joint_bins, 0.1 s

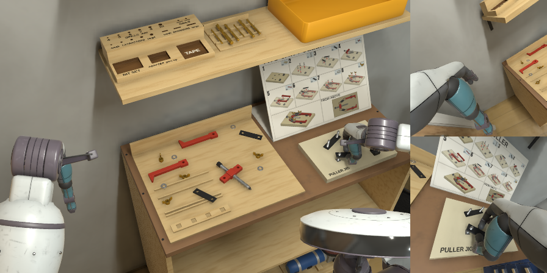R joints 146 81 -106 134 57 -82 81, 618 -374 42, 3 1 -100, 91 -42 2, 6, tips 24 38 133, 27 74 135, 9 56 79. L joints 143 79 -68 106 87 -93 26, 643 495 317, 0 0 -100, -100 0 0, 119, tips 22 14 152, 30 -130 154, 6 -130 154. Torso joints 282. Base. Camera -136 444 1195, 64 -26 -72, -40 -92 -2

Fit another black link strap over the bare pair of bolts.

126 128 127 128 126 129 129 0 128 128 128 128 128 128 128 128 128 128 128 128 128 128 128 128 255 128 128 128 128 128 128 128 128 128 128 128 128 128
